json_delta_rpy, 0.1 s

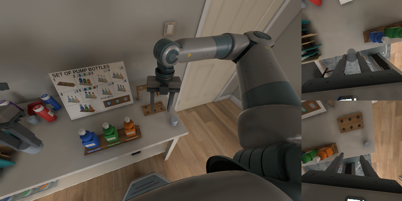R 425 -171 993, -7 3 -100, -35 -94 0, 67. L 414 351 1004, -13 2 -99, -10 -99 0, 42. Base. Camera 152 -25 1383, 64 -22 -74, -32 -95 1

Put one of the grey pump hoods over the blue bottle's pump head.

{"right": {"position": {"x": -1.2, "y": -18.9, "z": -11.7}, "rotation": {"roll": 0.3, "pitch": 0.7, "yaw": 0.8}}, "left": {"position": {"x": 2.1, "y": -19.3, "z": 14.5}, "grip": 0.29}}
